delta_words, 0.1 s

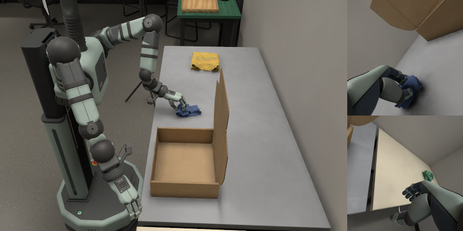R -132 782 531, 0 100 1, 66 0 -75, 50, tips 13 8 104, 17 70 105, 3 71 105, -11 71 102. L 32 894 1158, 36 93 -7, -91 37 20, 7, tips 13 -31 102, 18 -51 104, 3 -52 104, -11 -49 103. Base. Camera 1702, 0 63 78, 100 0 0

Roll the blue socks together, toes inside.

R right 0t500501500i500499500m500499500r500500500 L up 4 tipaway 1 tipleft 5 close 7t500495499i500503499m500501499r501502499
